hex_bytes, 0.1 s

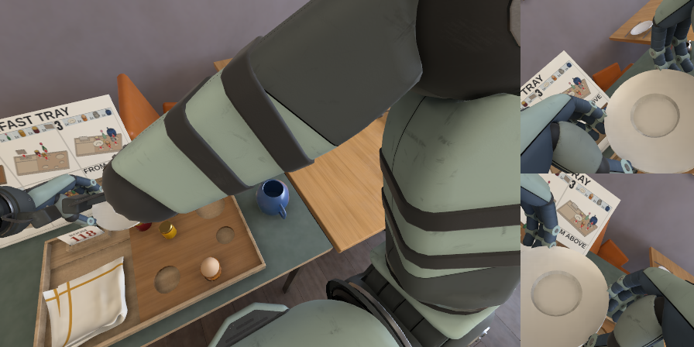R -204 369 227, -25 97 -7, -25 0 97, 36, tips 7 14 104, 17 64 105, 3 61 105, -11 56 102. L -304 372 195, 26 96 8, 26 1 -97, 44, tips 13 -11 104, 17 -67 105, 4 -68 105, -11 -68 102. Base. Head -26 53. Camera 602, 0 80 60, 100 0 0

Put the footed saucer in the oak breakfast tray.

8067EE7FB8008008009628008008008008008008008008008008008007FE8127F98008008007AA8008008008008008008008008008008008006D5854801800800
